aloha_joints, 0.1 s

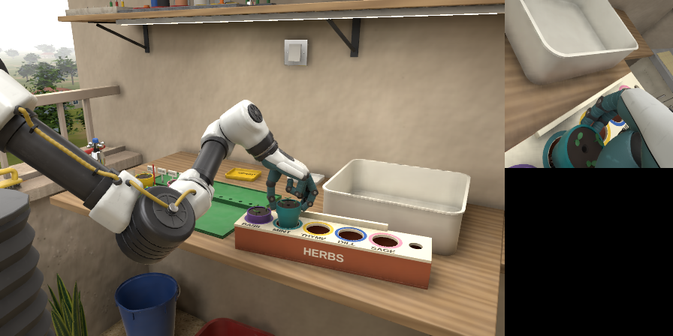R joints 13 45 97 11 -96 67, 432 -560 115, -1 0 -100, 35 -94 0, 52, tips 15 10 124, 24 76 125, 6 77 126, -10 43 56, -22 42 51. Torso joints 402. Base. Camera -394 -735 479, 90 29 -31, 30 -95 -1
[0.234, 0.794, 1.696, 0.188, -1.671, 1.172, 0.54, 0.015, 0.010, 0.124, 0.024, 0.076, 0.125, 0.006, 0.077, 0.126, -0.010, 0.043, 0.056, -0.022, 0.042, 0.051, 0.402, 0.000, 0.000, 0.000]

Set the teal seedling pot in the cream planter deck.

[0.219, 0.772, 1.673, 0.166, -1.637, 1.174, 0.38, 0.016, 0.020, 0.124, 0.023, 0.072, 0.124, 0.006, 0.071, 0.124, -0.010, 0.044, 0.055, -0.022, 0.042, 0.051, 0.402, 0.000, 0.000, 0.000]
